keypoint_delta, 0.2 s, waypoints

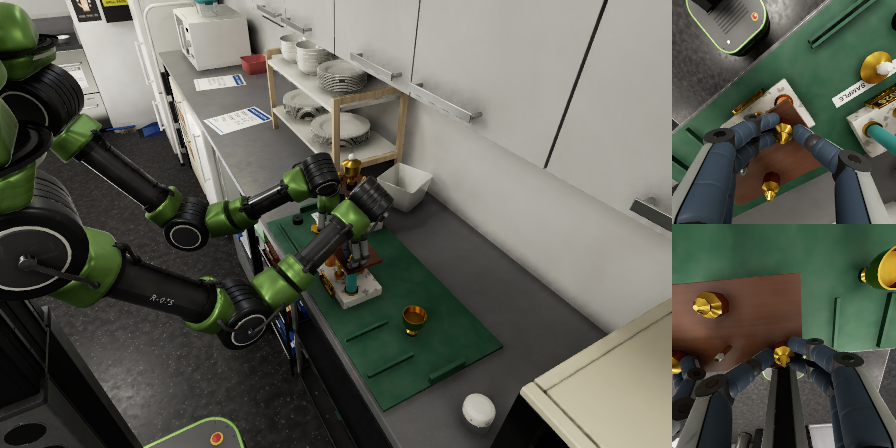R 36 698 741, 0 100 -1, 46 -1 -89, 14, tips 0 -18 144, 12 13 146, -12 12 146. L -21 699 853, 0 100 -1, 24 1 97, 14, tips 0 17 144, 12 -14 146, -12 -15 146. Base. Camera 1856, 0 62 78, 100 1 0

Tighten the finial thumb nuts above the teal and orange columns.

R501500501511499489485500509t500522490i500480490m500481492 L500499499504499485498500518t500479490i500517492m500518493 B500500500
